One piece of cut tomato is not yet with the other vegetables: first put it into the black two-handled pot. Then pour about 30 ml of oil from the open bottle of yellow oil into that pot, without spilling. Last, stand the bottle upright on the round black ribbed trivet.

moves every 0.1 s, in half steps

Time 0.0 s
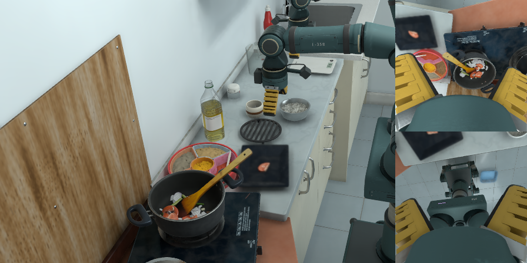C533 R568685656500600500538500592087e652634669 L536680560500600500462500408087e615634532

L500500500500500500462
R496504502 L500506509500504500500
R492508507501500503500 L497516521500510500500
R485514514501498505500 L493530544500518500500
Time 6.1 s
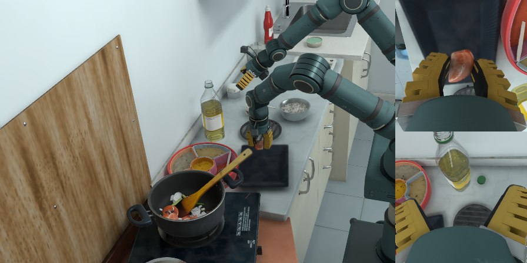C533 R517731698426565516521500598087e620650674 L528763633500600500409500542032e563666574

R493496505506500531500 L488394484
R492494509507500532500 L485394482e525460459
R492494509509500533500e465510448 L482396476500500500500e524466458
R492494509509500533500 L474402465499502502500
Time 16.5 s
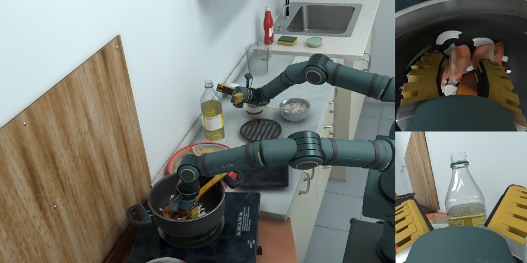C533 R499749708419458460456500590087e591720683 L457768544475597497421481558044e552708538

hold
R495502497 L503484499
R490506494 L504466500
R484510491 L509438500
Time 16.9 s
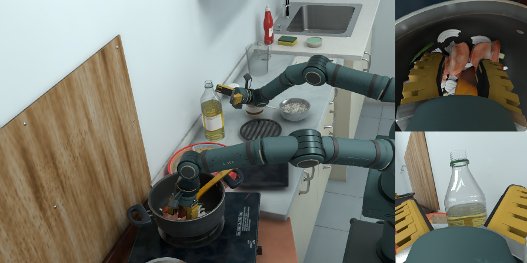C533 R498750707419458460455500590087e590721683 L457763544475597497421481558044e553706537

R480512491 L513420501
R478512490 L518404501503498502500
R476512489 L522398501506494501500
R476512489 L528406500512486502500
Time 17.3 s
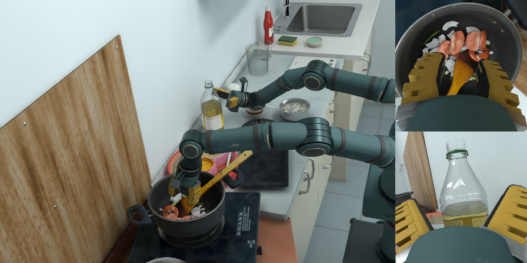C533 R493753705419458459455500589087e589726682 L461743544473596500419478555044e558696537

R477514487 L532418500519478506500
R479512488 L531444499524472507500
R481510489 L528460500525472505500
R482508492 L527472501525472505500
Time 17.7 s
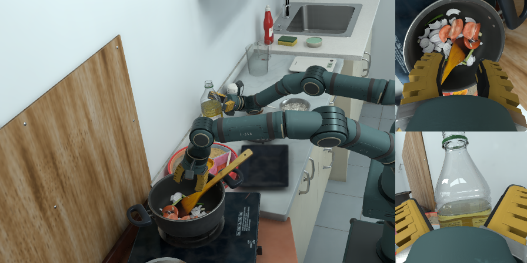C533 R488755702419458460455500590087e588731681 L468731544468594510412467534044e566686532

R483508493 L528472500526470508500
R488504493 L528472500526472508500
R490506494 L528472500526472508500
R489508496 L525474500526472508500
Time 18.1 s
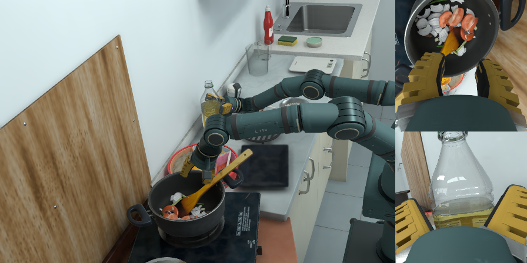C533 R486757701419458460455500590087e587735681 L474725544459589519410457507044e576677528

R491504495 L527472501526472508500
L526474499522476506500
R498500499 L523478499520478505500
L516486500516482504500
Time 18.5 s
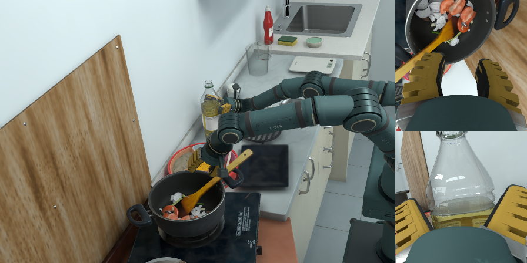C533 R485757701419458460456500590087e587737680 L479720544451584525413454484044e585671525

L511490501510488503500
hold
L501498498
hold
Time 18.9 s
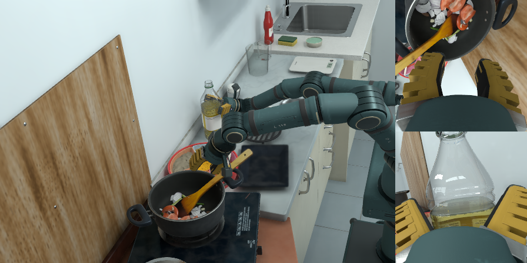C533 R485757701419458460456500590087e587737680 L480719544450582526414454480044e588669525

hold
R500500500500500500460 L500500500500500500540
R500500500500500500460 L500500500500500500540
R500500500500500500460 L500500500500500500540
L500500500500500500540
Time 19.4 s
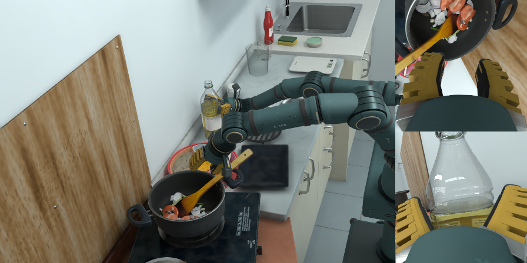C533 R485757701419458460456500590079e587737680 L480719544450582526414454480052e588669525

R498500499500500500490 L500500500500500500540
R499502497500500500490 L498500499500500500523
R499502497500500500490
R498502499500500500490
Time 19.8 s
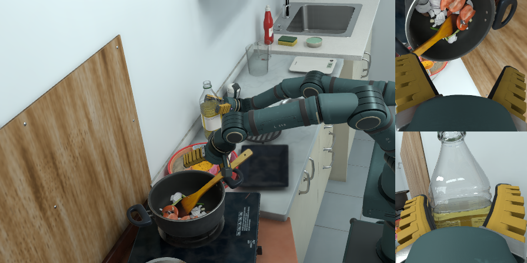C533 R485757701419458460456500590075e587736680 L480719544450582526414454480084e588669525

R498502499500500500490
hold
hold
hold
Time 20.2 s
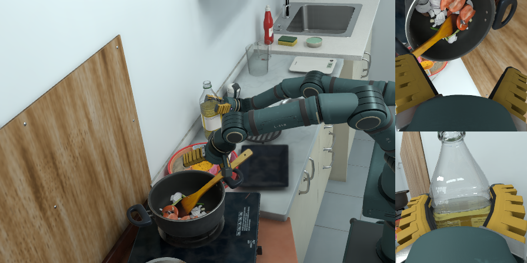C533 R485757701419458460456500590069e587736680 L480719544449582526414454480087e588669525

hold
hold
R498494499499498502500
R499484497
